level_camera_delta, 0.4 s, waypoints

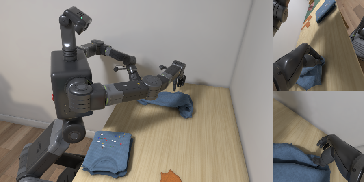R 258 725 1187, -2 100 -2, 35 2 94, 46, tips 15 17 124, 21 77 125, 4 77 125, -12 77 122, -28 80 109. L -8 739 1128, 20 98 -5, -15 8 99, 0, tips 12 -42 125, 22 -50 125, 7 -53 127, -13 -47 121, -28 -48 109. Base. Camera 791, 0 54 84, 100 1 0

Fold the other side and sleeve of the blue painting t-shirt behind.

R511512507502488499499t500500499i500500500m500500500r500500500l500500500 L500500500500500500500t509458478i496523488m498514492r500500500l500499500 B500500500
